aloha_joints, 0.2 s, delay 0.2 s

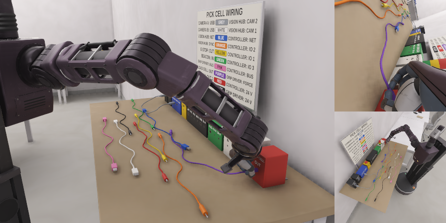R joints 39 103 -95 65 13 50 26, 260 -633 33, 35 -33 -88, 68 73 0, 0, tips 16 31 90, 16 46 91, 5 37 53, -8 35 48, -18 35 43. Torso joints 660. Base. Camera -408 -779 417, 82 48 -30, 50 -87 -2
[0.689, 1.802, -1.660, 1.132, 0.219, 0.867, 0.459, 0.00, 0.016, 0.031, 0.090, 0.016, 0.046, 0.091, 0.005, 0.037, 0.053, -0.008, 0.035, 0.048, -0.018, 0.035, 0.043, 0.660, 0.000, 0.000, 0.000]

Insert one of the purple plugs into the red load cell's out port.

[0.690, 1.822, -1.660, 1.162, 0.225, 0.853, 0.453, 0.08, 0.015, 0.024, 0.091, 0.015, 0.054, 0.092, 0.005, 0.036, 0.061, -0.008, 0.034, 0.054, -0.018, 0.034, 0.047, 0.660, 0.000, 0.000, 0.001]
